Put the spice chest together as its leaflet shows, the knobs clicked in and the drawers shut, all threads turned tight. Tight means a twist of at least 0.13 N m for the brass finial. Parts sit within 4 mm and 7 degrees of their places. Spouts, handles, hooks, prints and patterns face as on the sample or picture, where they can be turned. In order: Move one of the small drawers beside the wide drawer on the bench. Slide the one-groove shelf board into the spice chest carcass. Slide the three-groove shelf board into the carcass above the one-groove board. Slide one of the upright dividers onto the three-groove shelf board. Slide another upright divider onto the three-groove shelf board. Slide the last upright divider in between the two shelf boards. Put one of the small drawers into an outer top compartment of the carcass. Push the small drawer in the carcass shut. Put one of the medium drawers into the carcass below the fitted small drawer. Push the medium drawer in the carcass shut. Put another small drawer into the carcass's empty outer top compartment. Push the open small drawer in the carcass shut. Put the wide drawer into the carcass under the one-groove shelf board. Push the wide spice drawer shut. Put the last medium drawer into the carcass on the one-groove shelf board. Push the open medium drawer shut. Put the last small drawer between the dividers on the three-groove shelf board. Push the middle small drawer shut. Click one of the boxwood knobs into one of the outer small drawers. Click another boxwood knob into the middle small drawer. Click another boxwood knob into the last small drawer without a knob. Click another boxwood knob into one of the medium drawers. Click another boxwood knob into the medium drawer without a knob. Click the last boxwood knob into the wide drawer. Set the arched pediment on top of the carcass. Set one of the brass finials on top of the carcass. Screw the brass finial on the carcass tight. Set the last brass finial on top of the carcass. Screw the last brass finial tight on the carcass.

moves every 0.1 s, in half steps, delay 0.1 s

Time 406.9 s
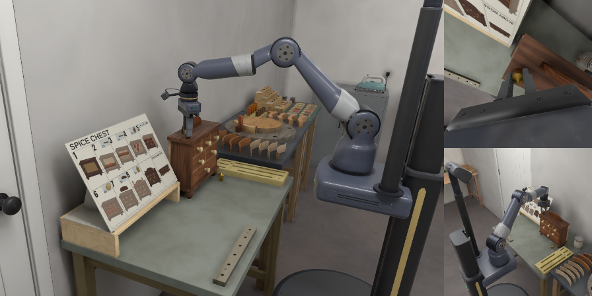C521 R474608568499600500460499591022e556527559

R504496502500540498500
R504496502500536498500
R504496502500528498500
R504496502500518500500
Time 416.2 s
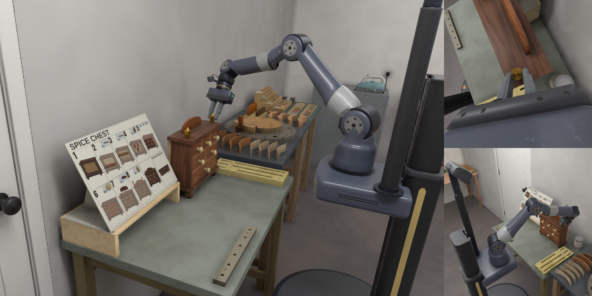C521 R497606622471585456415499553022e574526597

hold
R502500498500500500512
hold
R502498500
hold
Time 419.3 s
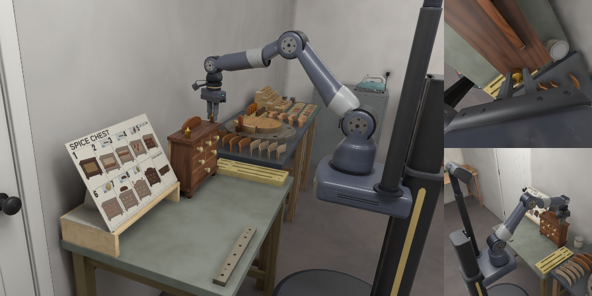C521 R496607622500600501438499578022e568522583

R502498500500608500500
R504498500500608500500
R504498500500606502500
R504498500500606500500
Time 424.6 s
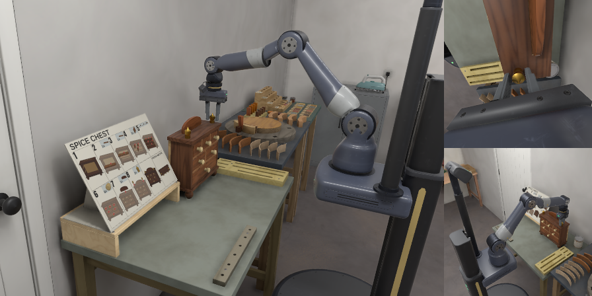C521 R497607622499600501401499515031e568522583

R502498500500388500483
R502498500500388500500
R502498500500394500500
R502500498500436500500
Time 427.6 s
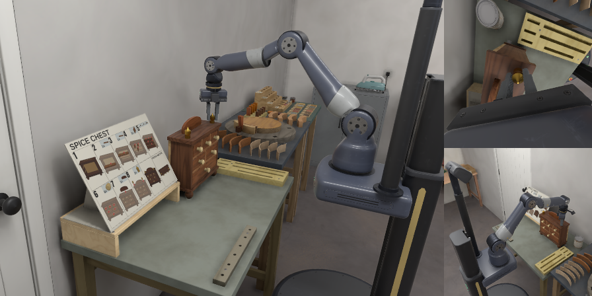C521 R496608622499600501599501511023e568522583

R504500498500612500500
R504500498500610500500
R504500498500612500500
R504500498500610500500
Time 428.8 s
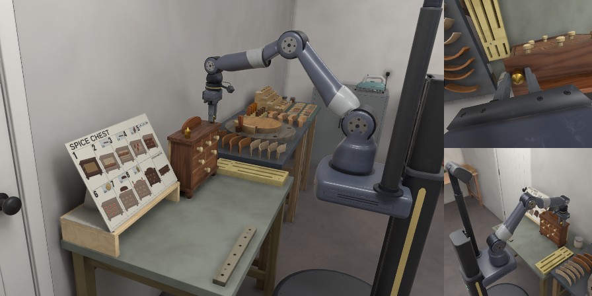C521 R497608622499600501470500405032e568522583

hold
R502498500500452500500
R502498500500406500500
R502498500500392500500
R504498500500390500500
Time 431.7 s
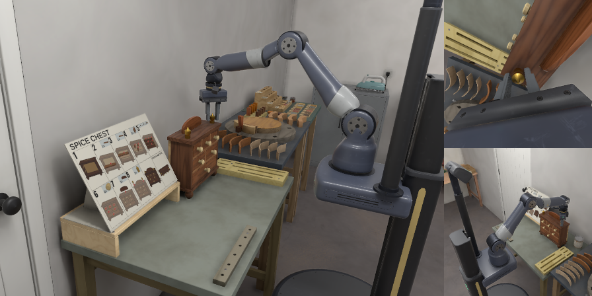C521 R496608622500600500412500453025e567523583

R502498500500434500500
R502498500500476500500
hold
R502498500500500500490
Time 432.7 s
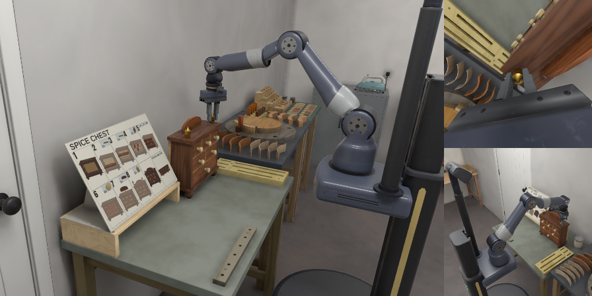C521 R497608622500600500414500449022e568522583

R502498500500614500500
R502498500500612500500
R502498500500610500500
R504498500500610500500
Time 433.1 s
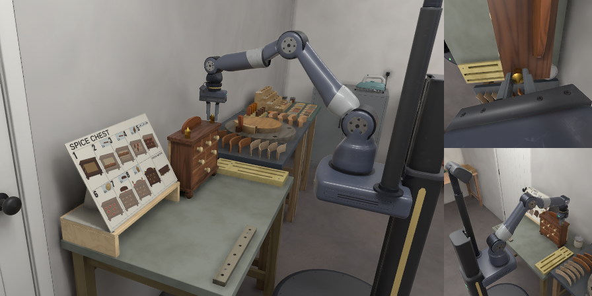C521 R496608622499600500405499530022e568522583

R504498500500610500500
R504498500500612500500
R504498500500612500500
R504498500500610500500
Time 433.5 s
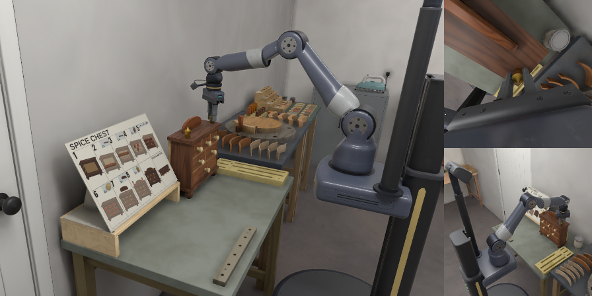C521 R496608622499600501459499591022e568522583

R506498500500612500500
R506498500500612500500
R506498498500612500500
R506498498500606500500
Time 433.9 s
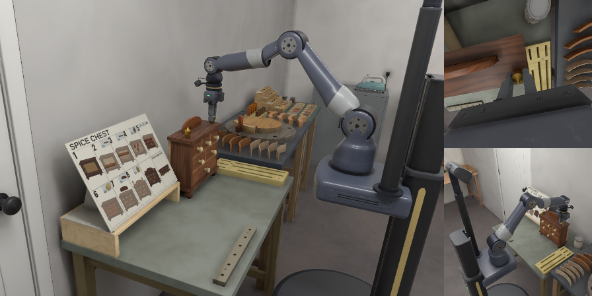C521 R496608622499600501541500591022e568522583

R506498498500582500500
R504498498500552500500
R504498498500540500500
R504498498500536500500
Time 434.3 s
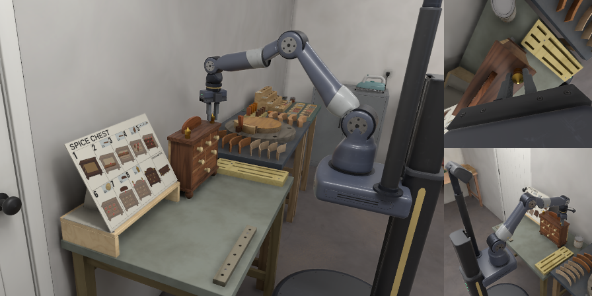C521 R496608622499600501584500554022e568522583

R504498498500536500500
R504498498500542500500
R504498498500568500500
R504498498500596500500
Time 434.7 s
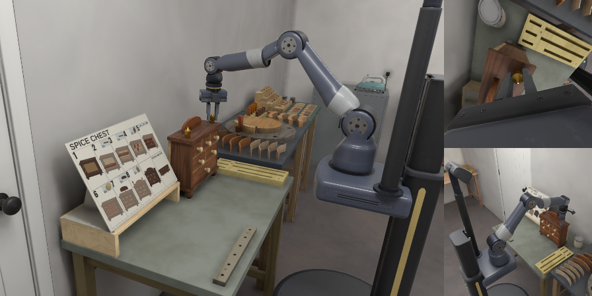C521 R496608622499600501597500524022e568522583

R504498496500606500500
R504498496500612502500
R504498496500612502500
R504498496500612502500
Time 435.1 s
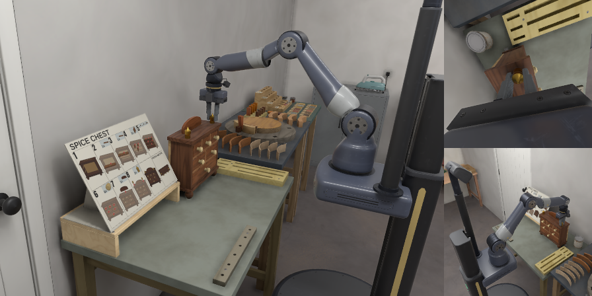C521 R497608622499600501586501449022e568522583

R502498498500612502500
R502498498500610500500
R502498498500612500500
R502498498500604502500
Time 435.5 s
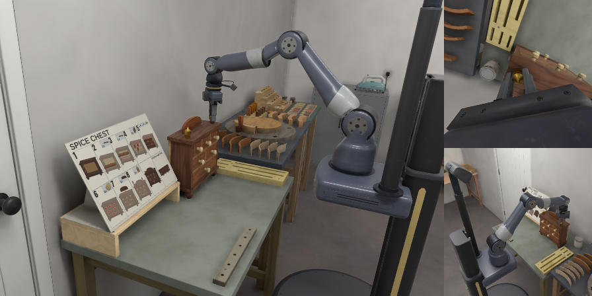C521 R497608622500600501519501402022e568522583

R502498498500564502500
R502498498500524500500
hold
hold
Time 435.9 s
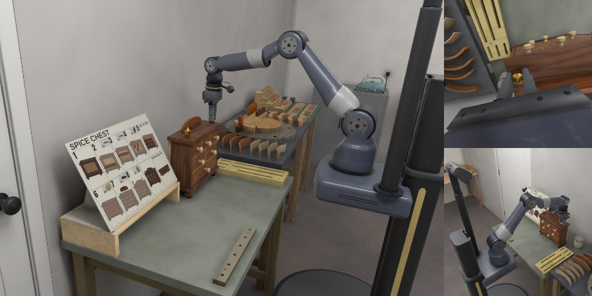C521 R497608622500600501470500405022e568522583

R502498498500500500510
R502498498500500500509
hold
hold
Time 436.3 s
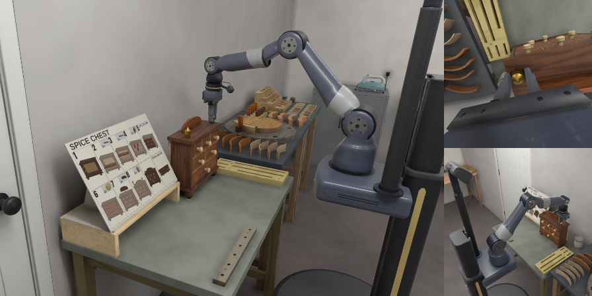C521 R497608622500600501469500405030e568522583

R502500500500490500500
R502500500500452500500
R502498500500412500500
R502498500500392502500
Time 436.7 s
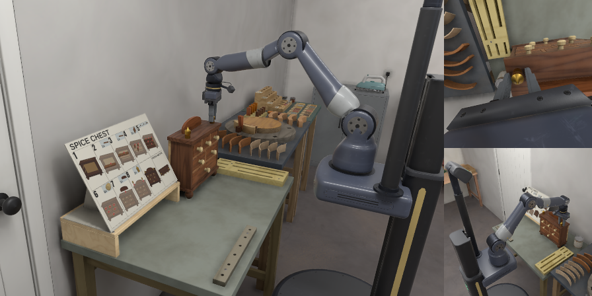C521 R497608622500600501484501401031e568522583

R502498500500390502500
R504498500500388500500
R502498500500388500500
R502498500500390500500
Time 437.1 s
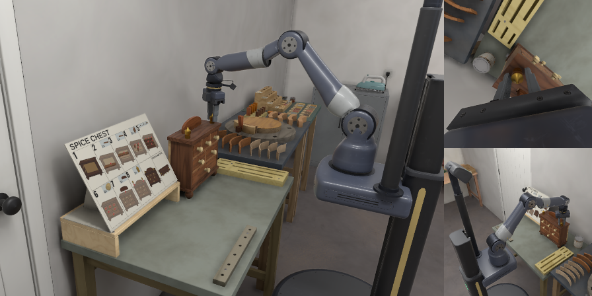C521 R497608622499600501562501422031e568522583

R502498500500390500500
R504498500500388500500
R504498500500388500500
R502498500500386500500
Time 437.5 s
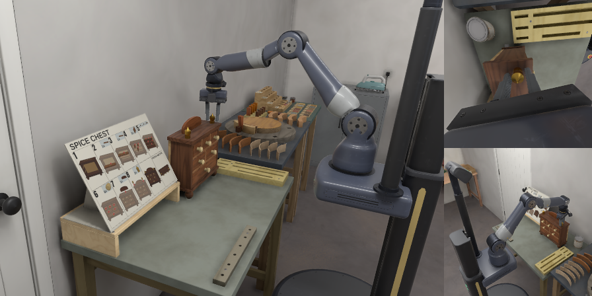C521 R497608622499600500600501493031e568522583

R502498500500390500500
R502498500500388500500
R502498500500388500500
R502500500500390500500
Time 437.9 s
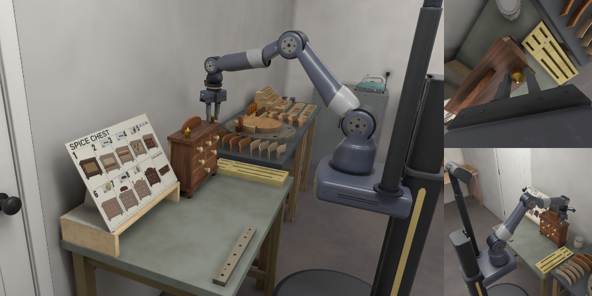C521 R497608622499600500570500571031e568522583

R502498500500390500500
R502498500500390500500
R502498500500388500500
R502498500500388500500
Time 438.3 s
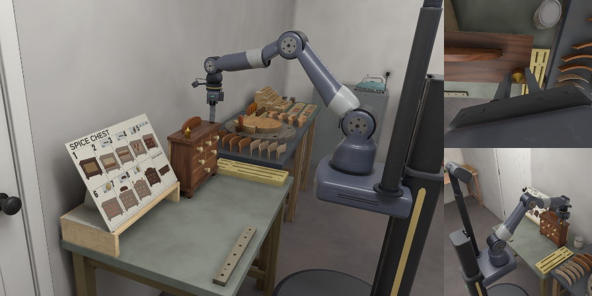C521 R496608622500600500505500600031e567523583

R502498500500390502500
R502498500500388502500
R504498500500388500500
R502498500502388500500
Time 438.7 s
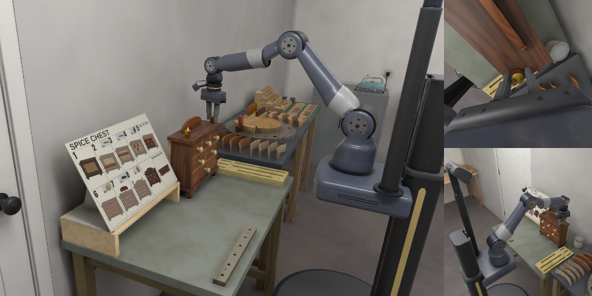C521 R496608622499600500422499562031e568522583

R502498498502388500500
R502498498500390500500
R502498500500390500483
R502500500500386500500
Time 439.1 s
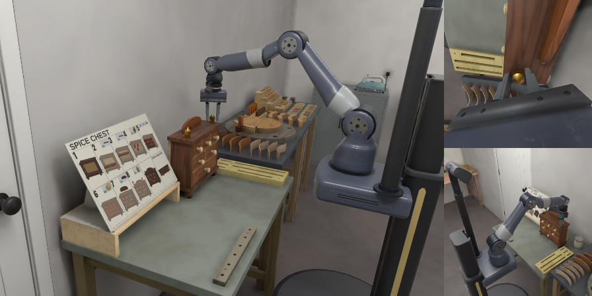C521 R496608622500600501401500484031e568522583

R502498500500398500500
R502498500500436500500
R502498498500476500500
hold
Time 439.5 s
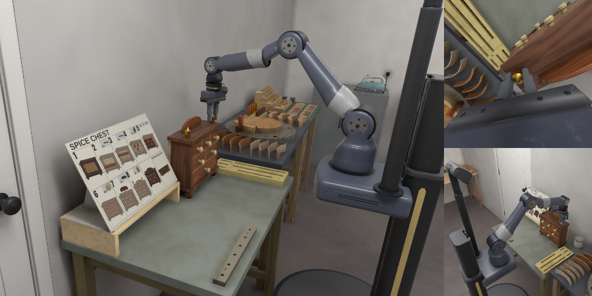C521 R497608622499600501433500426022e568522583

hold
R502498500500548500500
R502498500500594500500
R502498500500610500500
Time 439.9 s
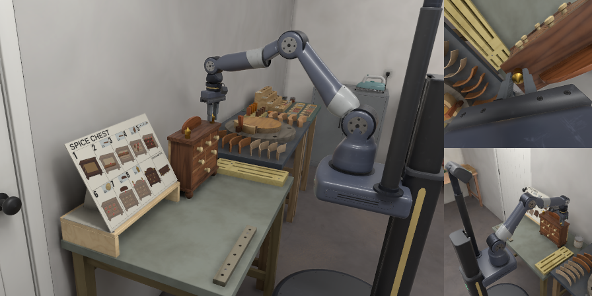C521 R497608622499600501427500432022e568522583

R502498500500612500500
R502498500500614500500
R502498500500612500500
R502498500500612502500
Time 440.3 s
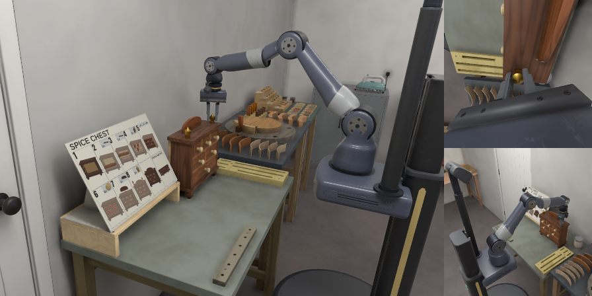C521 R496608622500600501400500509022e567522583

R504498500500612502500
R504498500500612500500
R504498500500614500500
R504498500500612500500
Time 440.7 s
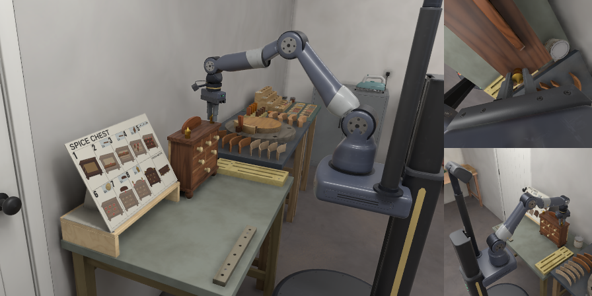C521 R496608622500600501440499580022e568522583

R504498500500610500500
R504498500500610500500
R504498500500614500500
R504498498500612500500
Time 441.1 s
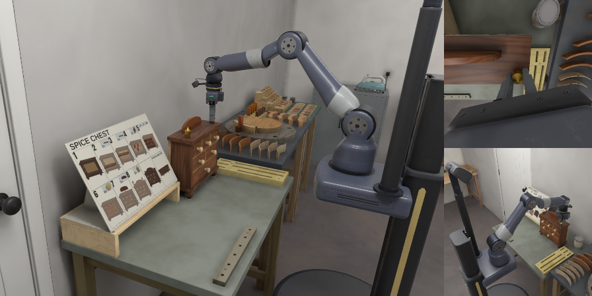C521 R496608622500600500520500598022e567523583

R504498498500604500500
R502498500500482500500
hold
hold
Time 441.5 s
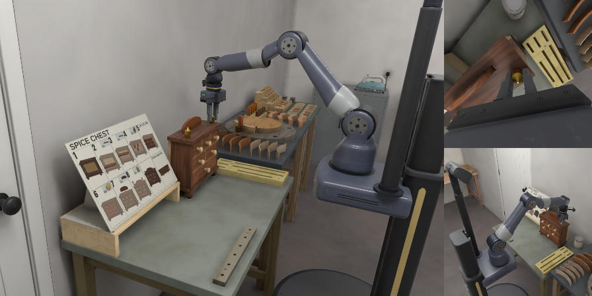C521 R497608622500600500560500580022e567523583

R500498500500498500490
hold
R500498500500502502500
R500498500500516502500
R500498500500530502500
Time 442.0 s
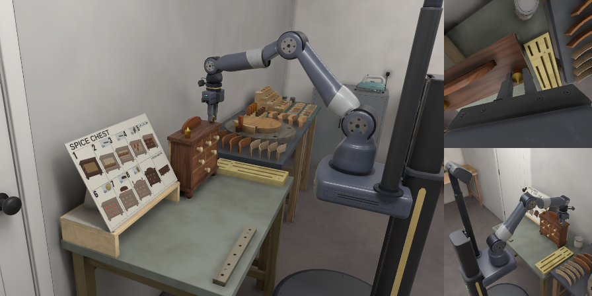C521 R497608622500600500552500585022e567523583

R500498500500526502500
R500498500500514502500
R500498500500506502500
hold
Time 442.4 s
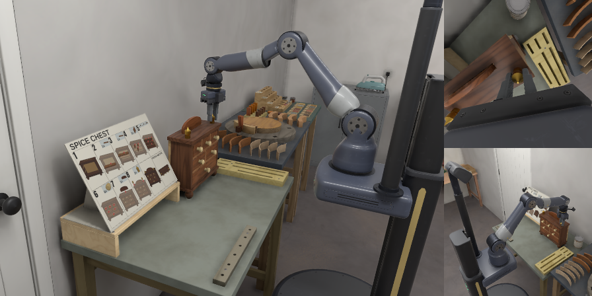C521 R497608622500600500566500575022e567523583

hold
R500498500500514502500
R500498500500526502500
R500498500500522502500
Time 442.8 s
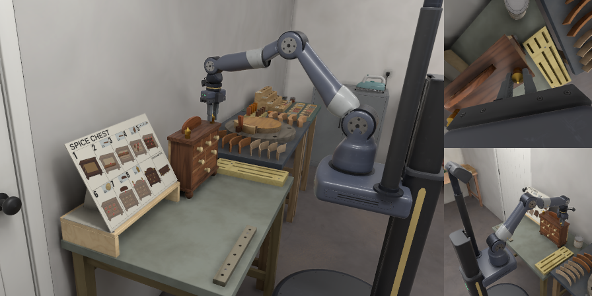C521 R497608622500600500569500572022e567523583

R500498500500510502500
hold
R500498500500508502500
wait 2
R500498500500508500516
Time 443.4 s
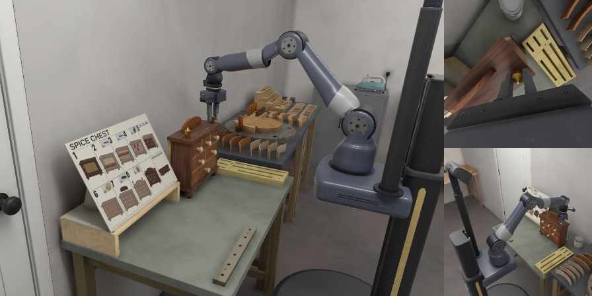C521 R496608622499600500574500567022e568522583

hold
hold
hold
hold
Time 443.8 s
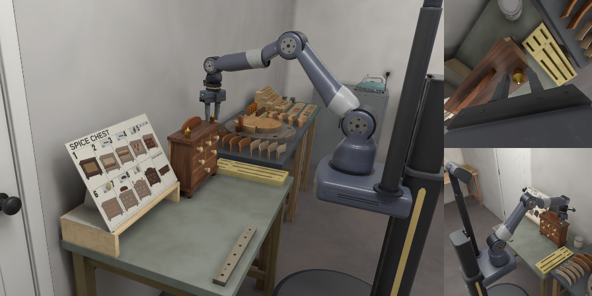C521 R496608622500600500576500565038e567523583

hold
R502486500
R502462500
R509446486500508500500
R523444459498520498500
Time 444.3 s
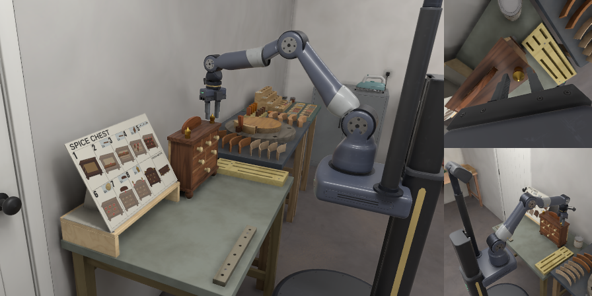C521 R496604622499600500576500565038e568522583

R538450431498534496500
R549468408500548494500
R554478394500554494503
R556480388500556496500
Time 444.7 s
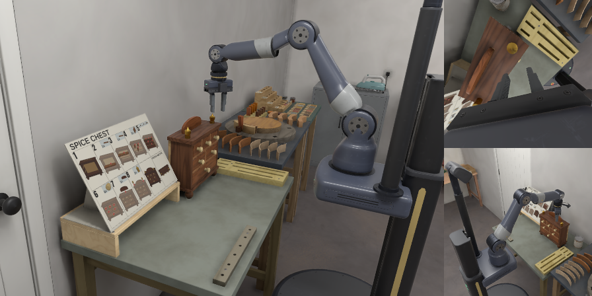C521 R503595608502600499590499544038e576512575

R556480388502556498500
R554480394502552498500
R554480392502552500500
R554480390502550502500
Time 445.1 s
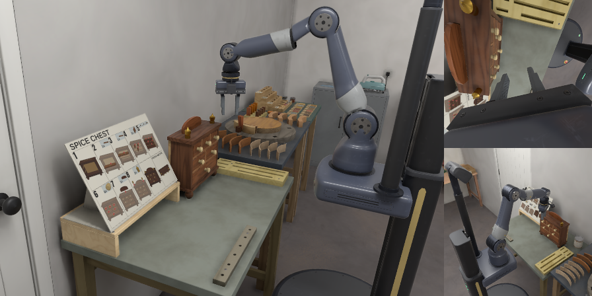C521 R514591587503600500600497509041e589501562

R552482396502546504503
R545484412500538504500
R534488435500528504500
R520492455500518504500
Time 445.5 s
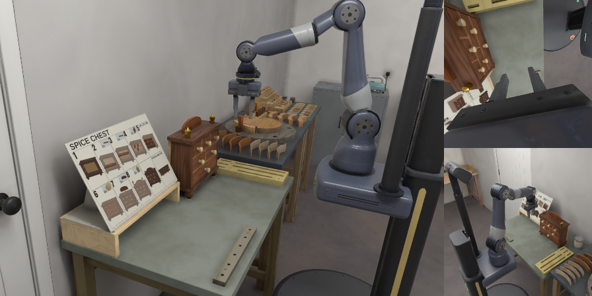C521 R526587562501600501596500471044e603495553

R511494478498510502500
R506496492
hold
hold
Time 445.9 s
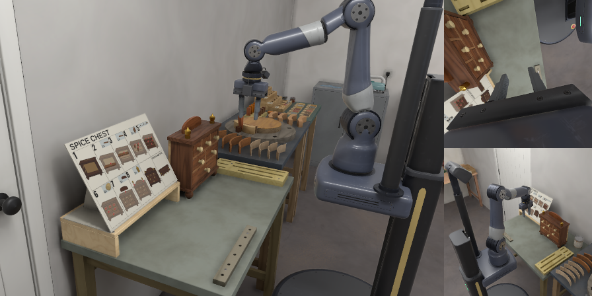C521 R529586556499600500592501462044e608494552

hold
hold
hold
R500500502
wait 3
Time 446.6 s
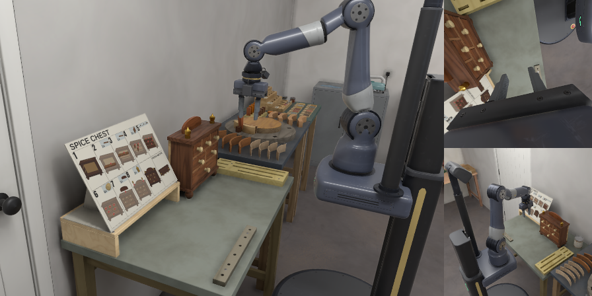C521 R529586556499600500593501462044e607494552

hold
R502500502
hold
hold
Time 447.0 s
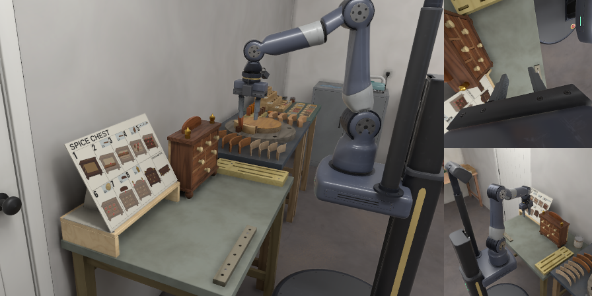C521 R529586556499600500593501462044e607494552

hold
hold
hold
hold
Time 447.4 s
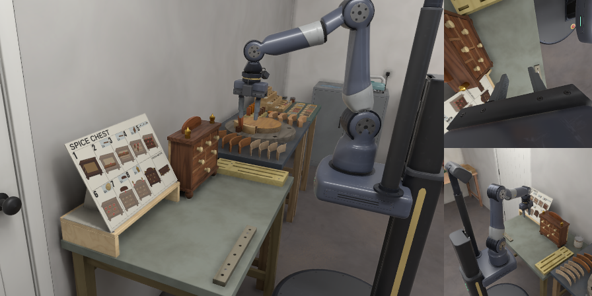C521 R529586556499600500593501462044e607494552

done
